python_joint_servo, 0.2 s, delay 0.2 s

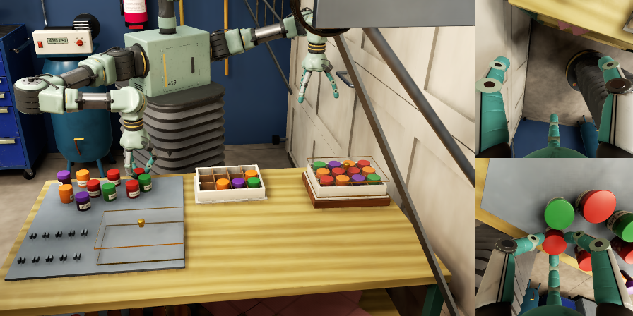R joints 90 73 -99 139 -128 101 -26, 316 -315 58, 0 0 -100, -48 -88 0, 35, tips 0 -25 146, 23 13 147, -22 12 147. L joints 114 51 -101 97 -114 119 -73, 490 306 235, 0 0 -100, 22 -98 0, 142, tips 0 82 147, 71 -41 147, -71 -41 147. Torso joints 288. Base. Camera 1550 -906 769, -69 56 -45, 63 78 0
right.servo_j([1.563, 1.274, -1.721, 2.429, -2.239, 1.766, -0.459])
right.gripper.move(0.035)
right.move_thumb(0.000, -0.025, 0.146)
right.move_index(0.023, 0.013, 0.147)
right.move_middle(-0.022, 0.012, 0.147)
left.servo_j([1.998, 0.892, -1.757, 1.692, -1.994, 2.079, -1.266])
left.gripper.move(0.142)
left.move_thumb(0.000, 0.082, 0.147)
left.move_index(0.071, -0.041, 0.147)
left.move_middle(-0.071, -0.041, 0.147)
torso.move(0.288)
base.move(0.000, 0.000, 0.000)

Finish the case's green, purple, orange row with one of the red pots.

right.servo_j([1.592, 1.279, -1.706, 2.435, -2.215, 1.796, -0.475])
right.gripper.move(0.019)
right.move_thumb(0.000, -0.014, 0.142)
right.move_index(0.009, 0.006, 0.140)
right.move_middle(-0.007, 0.004, 0.140)
